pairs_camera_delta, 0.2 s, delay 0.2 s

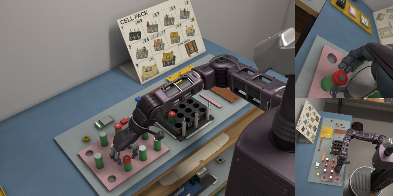R -66 194 974, 4 76 64, -93 27 -26, 33, tips 13 16 104, 20 62 105, 5 62 105, -9 34 56, -18 32 50. Base. Camera 1708, -4 -76 -65

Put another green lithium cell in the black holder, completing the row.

position x=+0 y=+0 z=+0 grip=-28 thumb thumb_x=+0 thumb_y=+12 thumb_z=+0 index index_x=+0 index_y=-13 index_z=+0 middle middle_x=+0 middle_y=-12 middle_z=+0 ring ring_x=+0 ring_y=+0 ring_z=+0 little little_x=+0 little_y=+0 little_z=+0 | base forward=+0 left=+0 turn_left=+0.0
